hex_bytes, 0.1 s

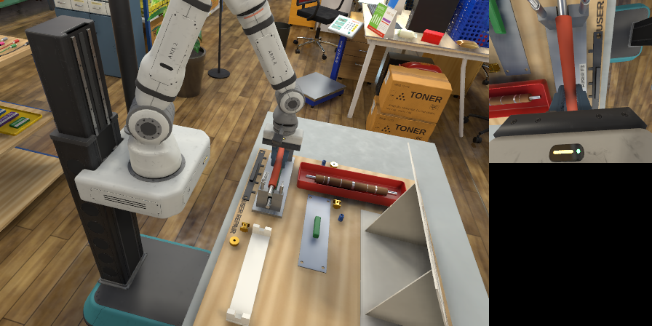R 152 633 793, 0 100 0, -97 0 24, 21. Base. Camera 733, 5 63 78, 100 -7 0

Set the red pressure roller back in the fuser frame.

801800824800800800FFF800800800
